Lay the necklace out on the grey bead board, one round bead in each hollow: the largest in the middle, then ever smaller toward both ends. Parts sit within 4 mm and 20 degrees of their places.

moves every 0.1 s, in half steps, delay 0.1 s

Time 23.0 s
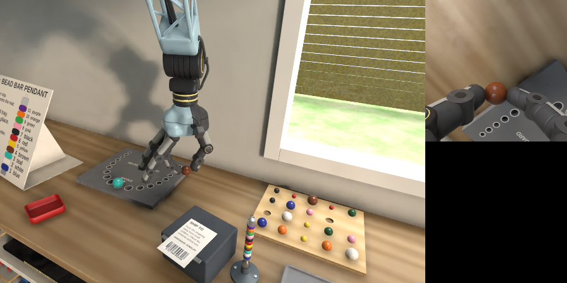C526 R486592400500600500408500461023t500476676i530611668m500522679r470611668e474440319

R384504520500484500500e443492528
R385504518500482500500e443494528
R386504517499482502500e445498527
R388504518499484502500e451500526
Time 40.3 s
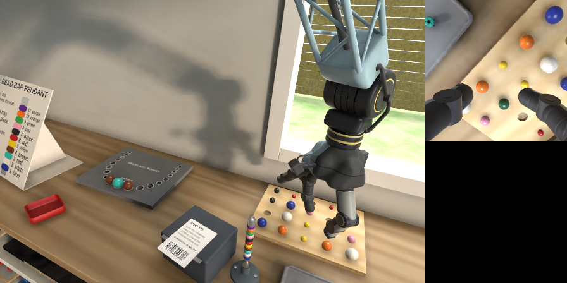C526 R567595356500600501477499597051t500462676i530624657m500536678r470625657e497449304

R562508465
R544506475499502497500
R530504486
R514502492
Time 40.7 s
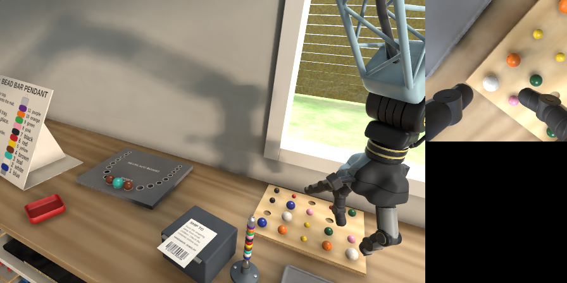C526 R581597348500600500478500598051t500462676i530624657m500536678r470625657e504455299

R504500498500500500500
hold
hold
R499514502t500503500m500498500
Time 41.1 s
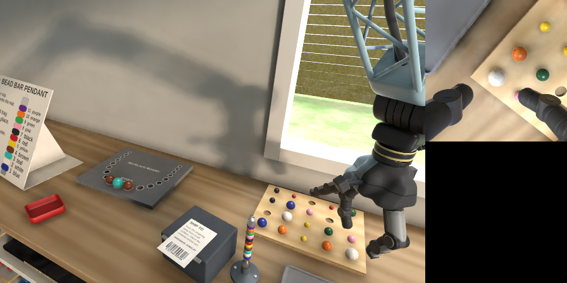C526 R582597347500600500478500598051t500462676i530624657m500536678r470625657e505455299

R501528503t500506500m500495500
R501540503m500495500
R501542503t500506500m500495500
R497540501t500506500m500495500
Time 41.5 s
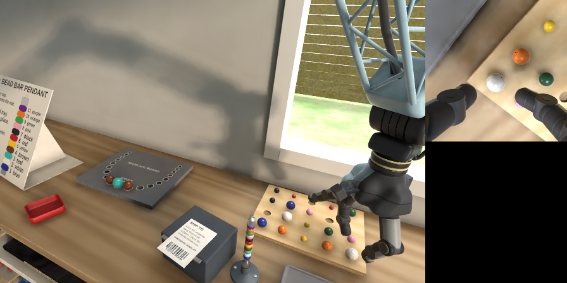C526 R583603348500600500478500598042t500466676i530624657m500532678r470625657e506459300

R499532502t500506500m500495500
R500522500t500506500m500495500
R500512500t500506500m500495500
R500504500t500506500m500495500
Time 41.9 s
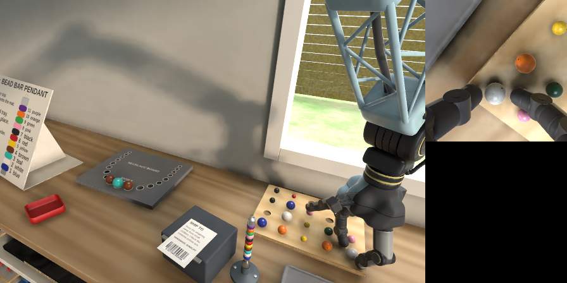C526 R582610348500600500478500598030t500473676i530624657m500526678r470625657e508463301

Rt500506500m500495500
Rt500501500m500495500
Rt500502499m500499499
Rt500504498i500499501m500495498r500497503
R500500500i500496503r500493506
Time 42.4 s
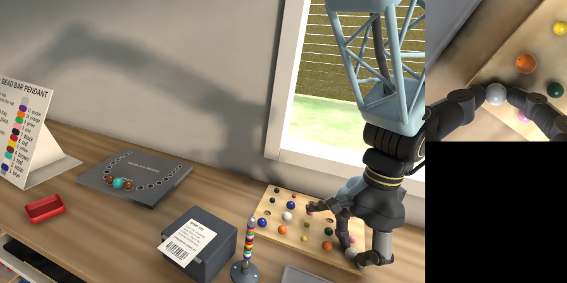C526 R582610348500600500478500598023t500476676i530624657m500522679r470625657e508463301

R500496500i500495505
R500490500i500495504r500494505
R500480500i500493505r500494504
R500470500i500494505r500495504
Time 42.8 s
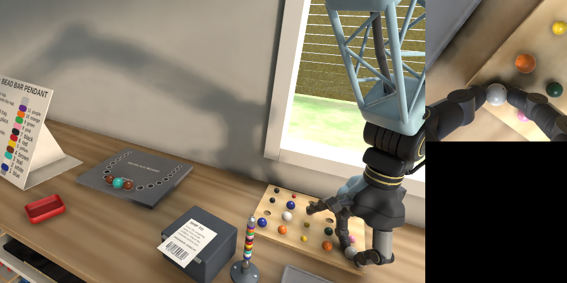C526 R582609348500600500478500598022t500477676i530620661m500522678r470618662e508463301

R500464500i500494504r500496503
R498464499i500495503r500496503
R498466499i500498501r500498501
R498472499i500499501
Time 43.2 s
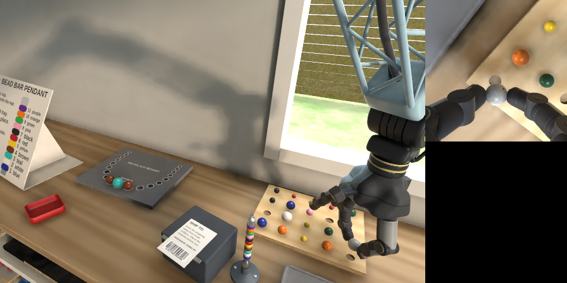C526 R582602348501600500478500598022t500477676i530612667m500522678r470613666e506459300

R500484500r500499500
hold
hold
hold
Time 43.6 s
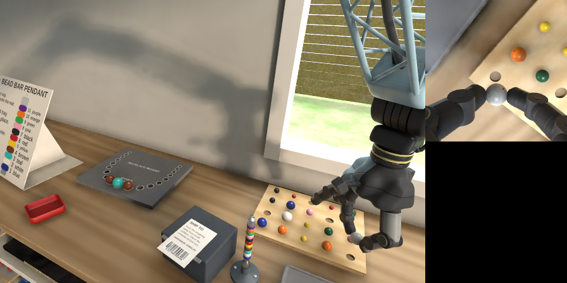C526 R582599348500600500478500598022t500477676i530611668m500522678r470610667e506456299

R490498505
R475496513
R456492522500498500500
R438490528500496500500
R419488537500494500500
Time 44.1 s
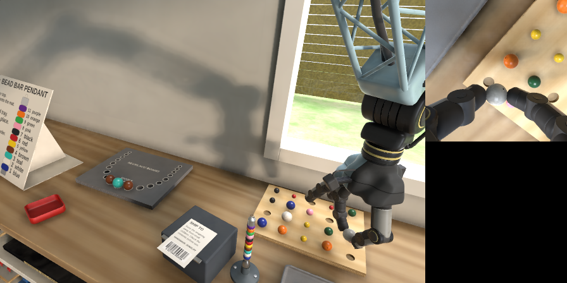C526 R578598350500600500478500598022t500477676i530611668m500522678r470610667e503454301

R406486545500494500500
R398486547499494502500
R397488549499494502500
R397490549499494502500e440468533
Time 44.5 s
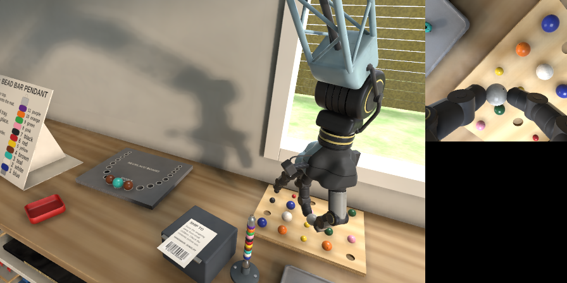C526 R559595359500600501474500596022t500477676i530611668m500522678r470610667e494446305

R395492548499494502500
R397492549500494500500
R396494546500494500500
R396496546499494502500
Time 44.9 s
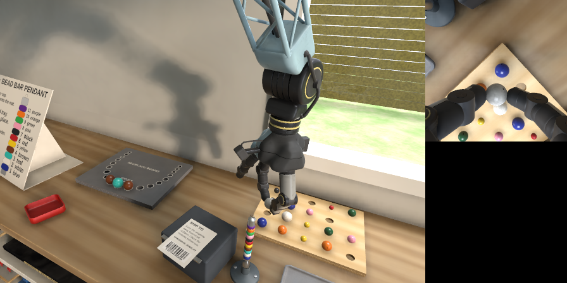C526 R540594368500600500470500595022t500477676i530611668m500522678r470610667e482440312

R396498546499494502500
R396500546
R394498545499496502500
R394498545499494502500
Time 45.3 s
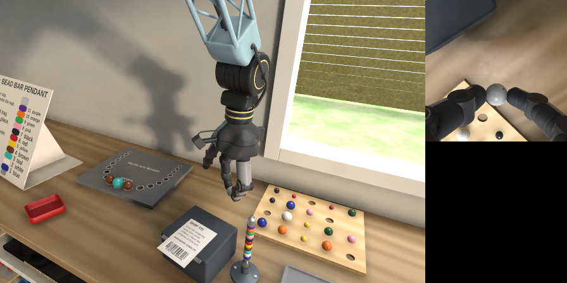C526 R519593378500600500466500594022t500477676i530611668m500522678r470610667e470436317

R394502542500494500500
R394504542500496500500
R394502542500496500500
R395502541500496500500e435498528
